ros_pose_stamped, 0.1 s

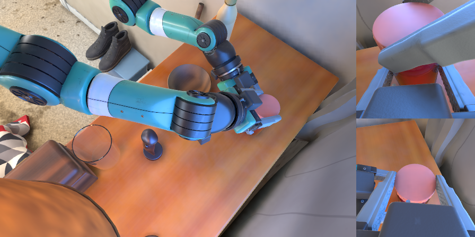R 515 228 123, 29 75 -59, 93 -36 0, 59. L 525 228 46, 86 -13 -50, -16 -99 0, 60. Base. Camera 522 -81 600, -25 29 -92, 73 68 1
right_pose: {position: {x: 0.5153, y: 0.2277, z: 0.1228}, orientation: {x: -0.735, y: -0.504, z: -0.374, w: 0.255}}
right_gripper: {position: 0.0595}
left_pose: {position: {x: 0.5248, y: 0.2276, z: 0.0459}, orientation: {x: 0.863, y: -0.068, z: 0.499, w: 0.038}}
left_gripper: {position: 0.0603}
base: {forward: 0.0000, left: 0.0000, turn_left: 0.000}

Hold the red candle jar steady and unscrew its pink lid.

right_pose: {position: {x: 0.5154, y: 0.2273, z: 0.1229}, orientation: {x: -0.736, y: -0.503, z: -0.374, w: 0.256}}
right_gripper: {position: 0.0496}
left_pose: {position: {x: 0.5247, y: 0.2276, z: 0.0458}, orientation: {x: 0.862, y: -0.067, z: 0.501, w: 0.040}}
left_gripper: {position: 0.0507}
